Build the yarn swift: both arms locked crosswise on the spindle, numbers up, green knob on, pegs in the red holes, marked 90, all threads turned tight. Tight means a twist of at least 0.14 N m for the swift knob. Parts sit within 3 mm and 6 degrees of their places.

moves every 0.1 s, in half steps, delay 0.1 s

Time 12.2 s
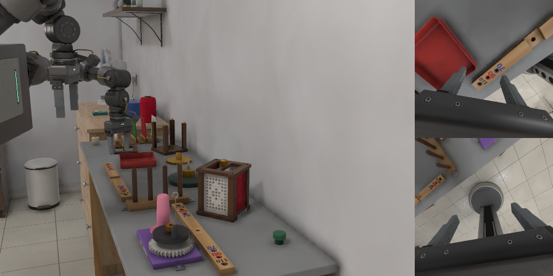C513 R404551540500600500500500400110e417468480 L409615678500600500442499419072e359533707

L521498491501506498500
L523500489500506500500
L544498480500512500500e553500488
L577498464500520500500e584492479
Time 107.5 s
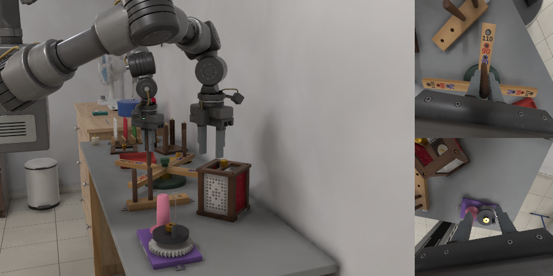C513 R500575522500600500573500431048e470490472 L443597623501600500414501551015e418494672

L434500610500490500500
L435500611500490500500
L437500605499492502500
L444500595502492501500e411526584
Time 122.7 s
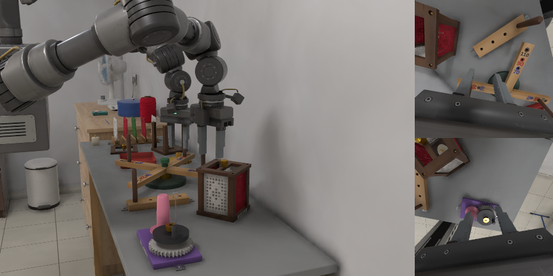C513 R500576522500600500573500431048e469490472 L472590597500600500409500541040e433499640

L394522442
L397520444
L407518448
L426516459
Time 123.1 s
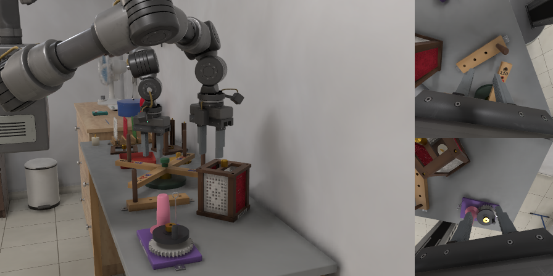C513 R500575522500600500573500431048e469490472 L451595585501600500409501541040e434501639

L447512472
L470506483
L487502493
hold
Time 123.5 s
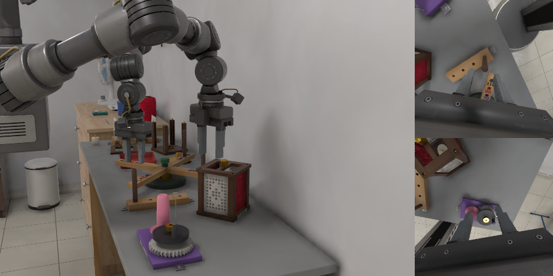C513 R500575522500600500573500431048e469490472 L440597579500600500409500541040e435503635

hold
hold
L500518500
L500536500
L499552502
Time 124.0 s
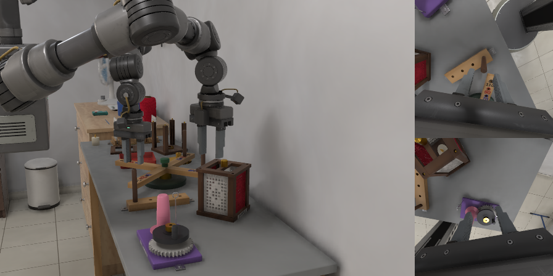C513 R500575522500600500573500431048e469490472 L440598579500600500409500541040e435503635

L499554502e508534489
L499556502
L500554500
L500550500
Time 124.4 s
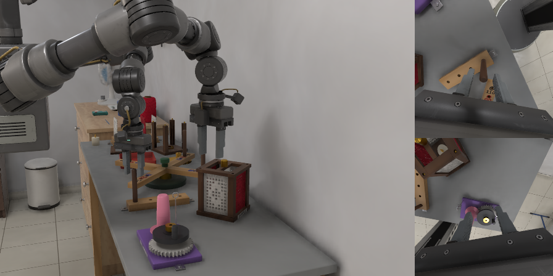C513 R500576522500600500573500431048e469490472 L440608579500600500409500542040e437510633

L500542500
L499526502
hold
L500500500
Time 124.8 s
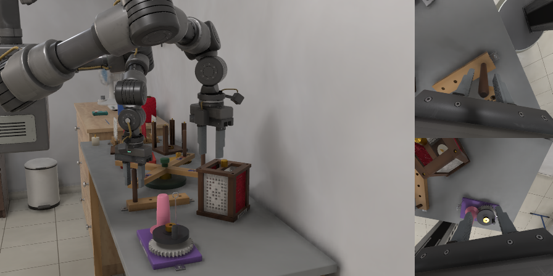C513 R500576522500600500573500431048e469490472 L440617579500600500409500541040e438517632

hold
hold
L500500500500500500460
hold
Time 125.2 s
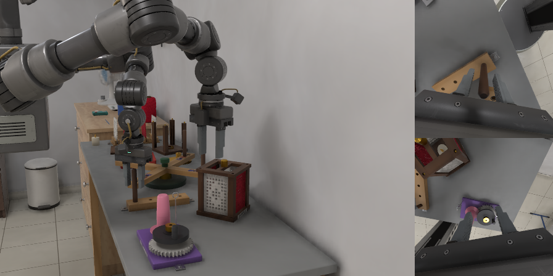C513 R500575522500600500573500431048e469490472 L440617579500600500409500541040e438517632

hold
hold
hold
hold
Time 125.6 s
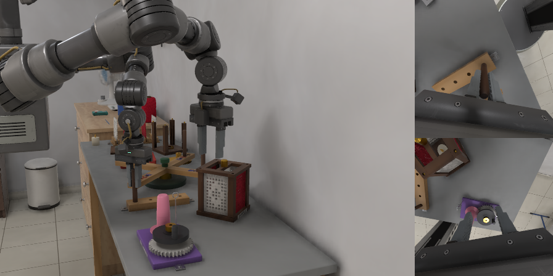C513 R500575522500600500573500431048e469490472 L440617579500600500409500541015e438517632

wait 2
L499478502500504500500
L499456502500510500500
L500428500500516500500
L500416503500522500500
L501422513500540500500
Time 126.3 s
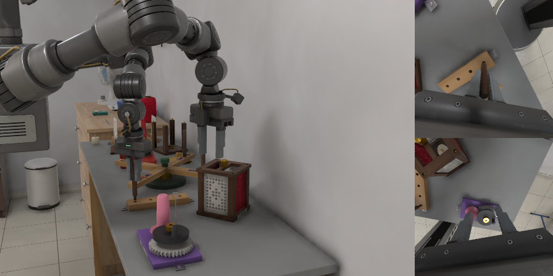C513 R500576522500600500573500431048e469490472 L440607579500600500412500548015e436508634

L500444524500562500500e482442522
L501470530502580501500
L503486534500588500500
L502496536500590500500
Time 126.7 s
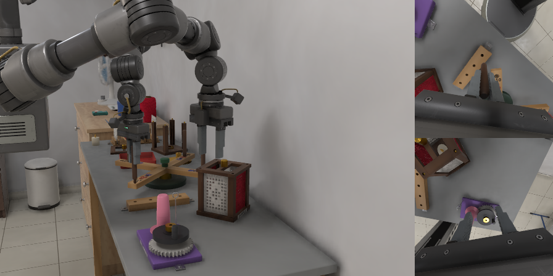C513 R500575522500600500573500431048e469490472 L440598583500600500434500575015e434500637

L500498537500592500500
L502500538500592500500
L501500543500588500500e486482530
L503500558500570500500
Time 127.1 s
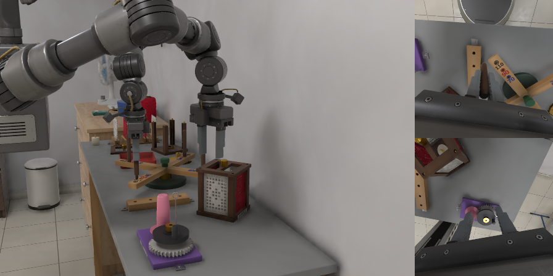C513 R500575522500600500573500431048e469490472 L440597590500600500490500599015e432498643

L503500576500548500500
L502500573500530500500
L501500557500520500500
L501500530500512500500
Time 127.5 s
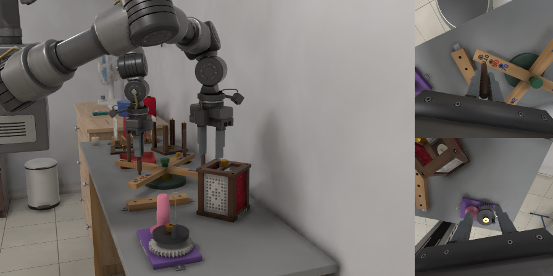C513 R500576522500600500573500431048e469490472 L441597602500600500527500596015e428496654

L500500510
hold
hold
hold
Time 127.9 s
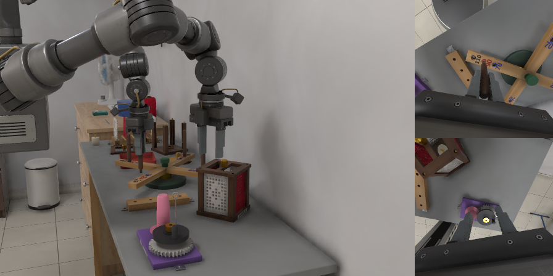C513 R500576522500600500573500431048e469490472 L441597606500600500532500595015e427495657

hold
L499510502
L500520500
L500522500
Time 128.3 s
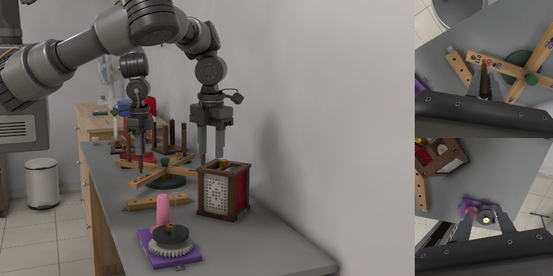C513 R500575522500600500573500431048e469490472 L441599606500600500532500595015e427497657

L500518500
L499512502
L499510502
L500508500501500498500
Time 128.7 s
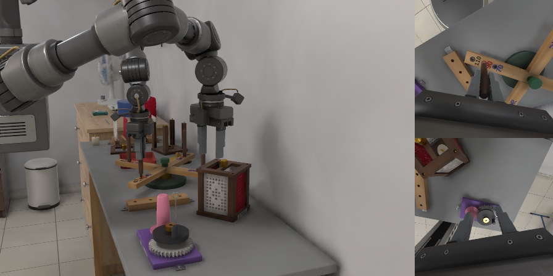C513 R500576522500600500573500431048e469490472 L441602606500600500532500595015e428499657

L500508500
L500508500
L500508500
L500512500
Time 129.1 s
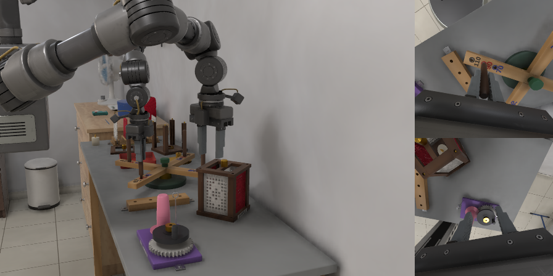C513 R500575522500600500573500431048e469490472 L441603606500600500532500595015e429500656

L500516500
L500512500
hold
L500500500
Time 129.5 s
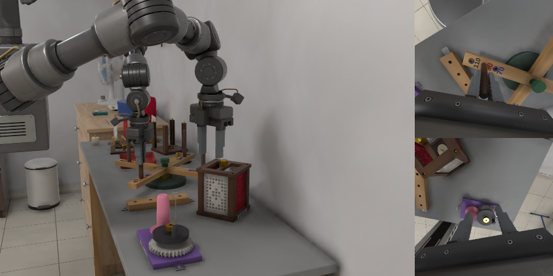C513 R500575522500600500573500431048e469490472 L441606606500600500532500595015e429502656

hold
hold
L500500500500500500521
hold
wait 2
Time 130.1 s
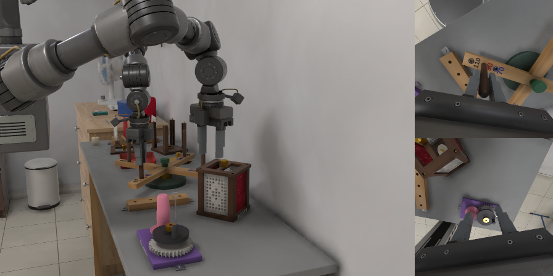C513 R500575522500600500573500431048e469490472 L441606606500600500532500595027e429503656

hold
hold
hold
hold
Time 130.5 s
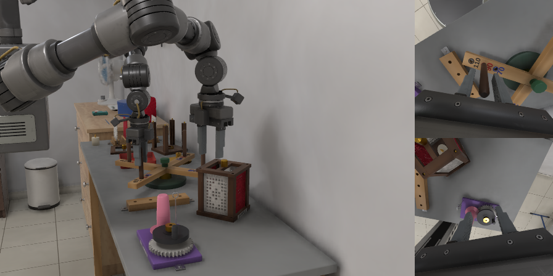C513 R500575522500600500573500431048e469490472 L441606606500600500532500595036e429503656

hold
hold
hold
hold
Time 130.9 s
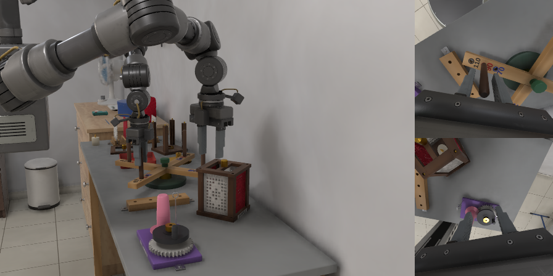C513 R500575522500600500573500431048e469490472 L441606606500600500532500595036e429502656

hold
hold
L497480500
L497456500
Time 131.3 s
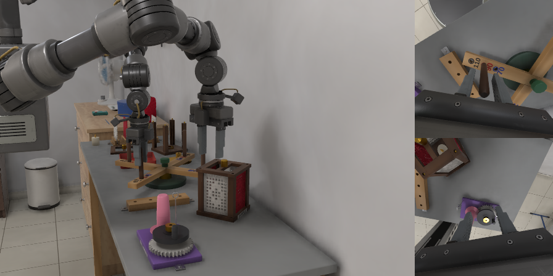C513 R500575522500600500573500431048e469490472 L441606606500600500532500595036e429502656

L500428500e478440504
L498414499e470428503
L498400496e464420502
L493396490e461422499
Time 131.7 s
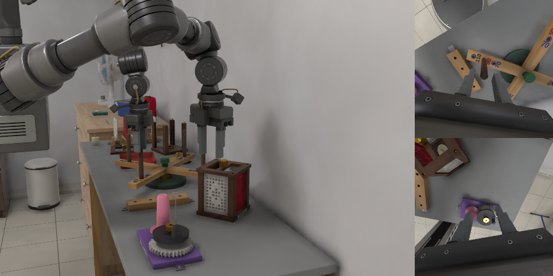C513 R500576522500600500573500431048e469490472 L441592606501600500532500595036e426493657

L481402472e466428486
L464416450e476436468
L451442428e490452449
L443468418e504468436
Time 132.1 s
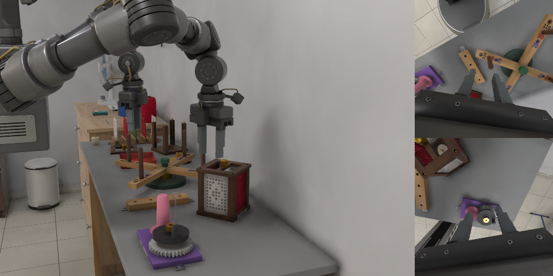C513 R500575522500600500573500431048e469490472 L436574600501600500531500595036e419479654

L445494419e513488433
L453514432e520502438
L470530456499500502500e523516455
L485536480
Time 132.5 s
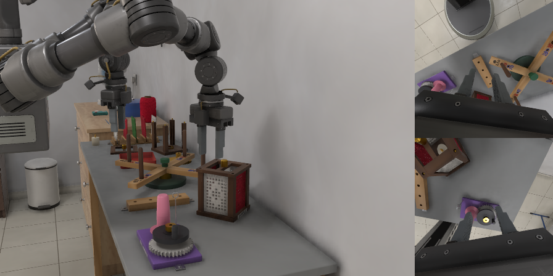C513 R500576522500600500573500431048e469490472 L426573585501600501532499595036e421475642

L496526495
hold
hold
hold
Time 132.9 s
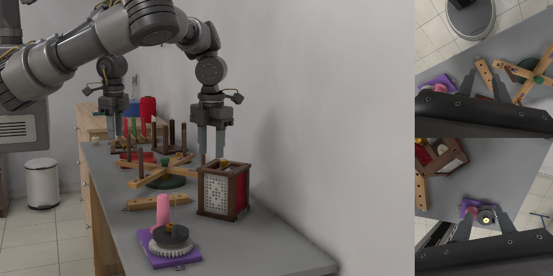C513 R500576522500600500573500431048e469490472 L425578584500600500532500595036e424478638

hold
hold
hold
hold
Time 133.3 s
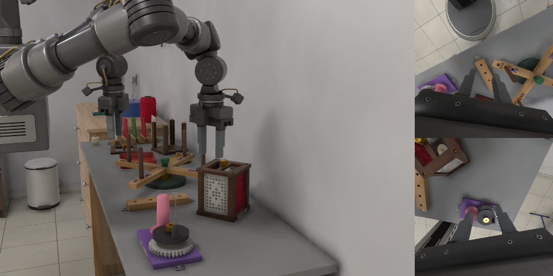C513 R500575522500600500573500431048e469490472 L425577584500600500532500595036e424478638

hold
hold
hold
hold
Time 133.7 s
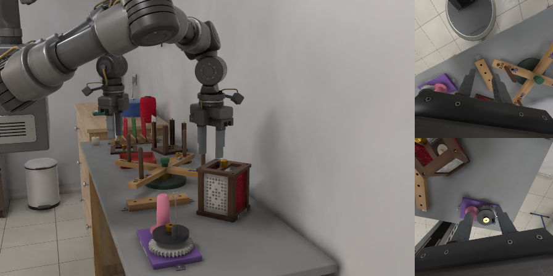C513 R500575522500600500573500431048e469490472 L425577584500600500532500595036e424478638

done
